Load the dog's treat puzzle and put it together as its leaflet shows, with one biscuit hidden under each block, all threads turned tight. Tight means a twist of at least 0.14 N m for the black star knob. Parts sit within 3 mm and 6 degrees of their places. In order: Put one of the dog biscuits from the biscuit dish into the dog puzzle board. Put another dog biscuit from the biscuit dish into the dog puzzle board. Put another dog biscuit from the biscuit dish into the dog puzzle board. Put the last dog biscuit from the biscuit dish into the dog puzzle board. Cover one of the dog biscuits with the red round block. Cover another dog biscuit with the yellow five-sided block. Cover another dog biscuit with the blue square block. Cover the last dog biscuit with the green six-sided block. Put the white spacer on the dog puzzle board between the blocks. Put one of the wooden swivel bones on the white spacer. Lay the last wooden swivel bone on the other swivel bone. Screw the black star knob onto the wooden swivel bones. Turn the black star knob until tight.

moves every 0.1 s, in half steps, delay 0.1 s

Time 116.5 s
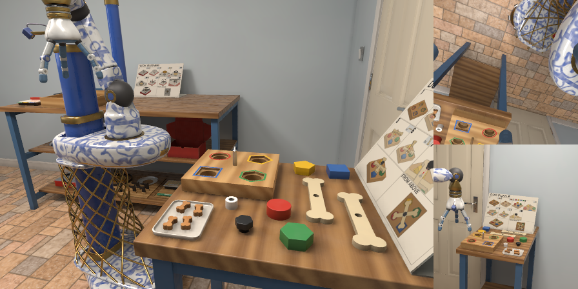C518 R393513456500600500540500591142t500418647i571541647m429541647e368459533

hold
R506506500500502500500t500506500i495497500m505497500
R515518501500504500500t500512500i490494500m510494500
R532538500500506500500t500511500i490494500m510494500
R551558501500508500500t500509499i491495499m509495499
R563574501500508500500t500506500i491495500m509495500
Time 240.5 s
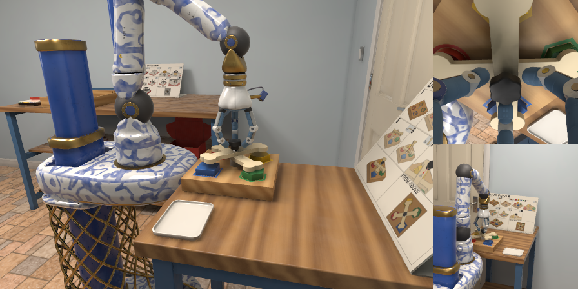C518 R511558432500600500506500400040t500472647i524514646m476514646e444453454

R499500498501390502500
R499498498501392502500
R500500500500392500500
R500500500500392500500
R500500500500392500500
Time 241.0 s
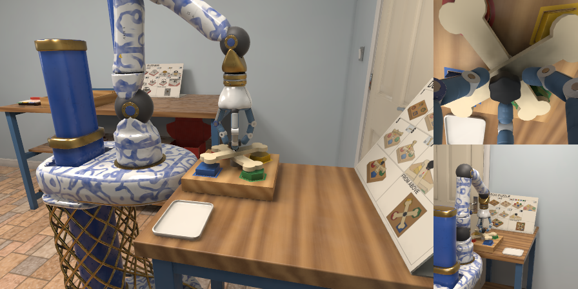C518 R511558432500600500593500463040t500472647i525514646m476514646e444453454

R500500500500390500500
R500500500501390502500
R500498500501390502500
R500500500500392500500
R498500501500392500500
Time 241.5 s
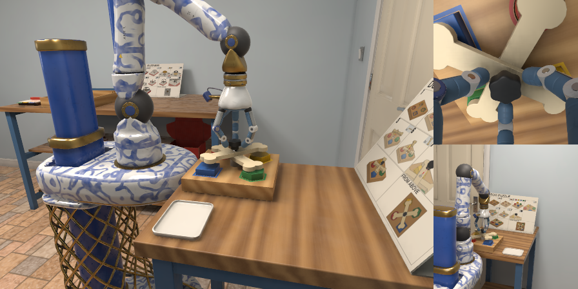C518 R511558432500600500586500552040t500472647i525514646m476514646e444453454

R500500500500390500500
R502500499500390500500
R500500500500392500500
R500498500500392500500
R500498500500390500500
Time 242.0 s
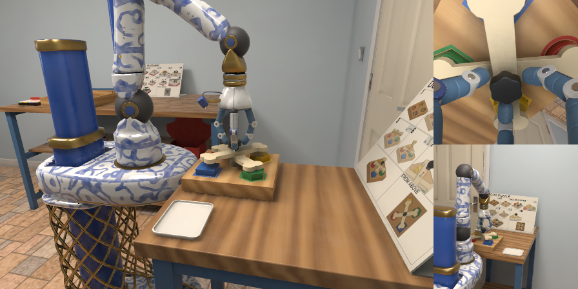C518 R511558432500600500501500600040t500472647i525514646m476514646e444453454

R500500500500392500500
R500500500500402500500
R500500500500420500500
R500500500500452500500
R500500500500482500500
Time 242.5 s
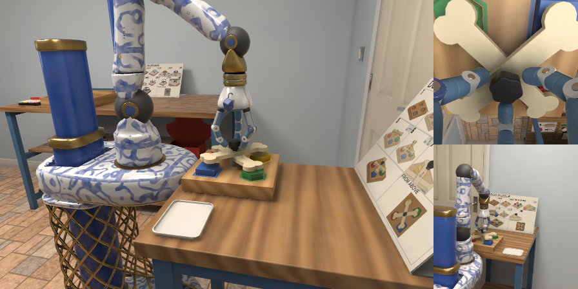C518 R511558432500600500423500564040t500472647i525514646m476514646e444453454

hold
hold
R500500500500504500500t500503500i498499500m502499500
R500500500500508500500t500505500i496498500m504498500
R500500500500510500500t500505500
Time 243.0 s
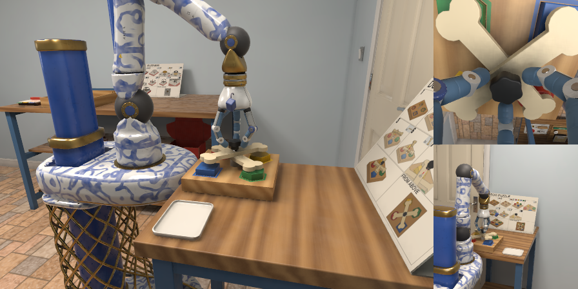C518 R511558432500600500424500565036t500474647i523513646m477513646e444453454

R500500500500516500500t500505500i496498500m504498500
R500500500500542500500t500505500i496498500m504498500
R500500500500570500500t500500499i500500501m501499500
R498500501500590500500t500503498i496498498m503497498
R498500501500602500500t500506497i491496496m507495496
